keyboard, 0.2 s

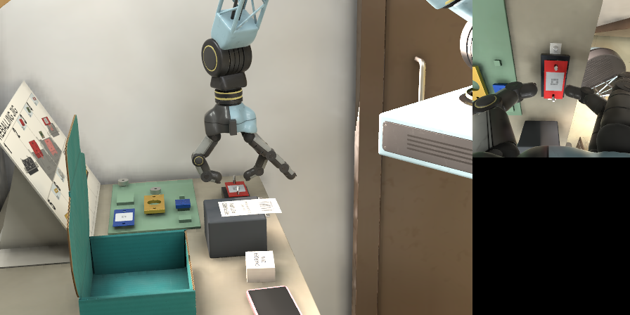R -24 589 1638, 2 100 0, 99 -2 12, 47, tips 0 -36 158, 30 121 160, 0 33 160, -30 124 157. Camera 642, -1 31 95, 100 3 0

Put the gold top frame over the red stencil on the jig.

> a27 r8 s7 x3 thumb 0 1 0
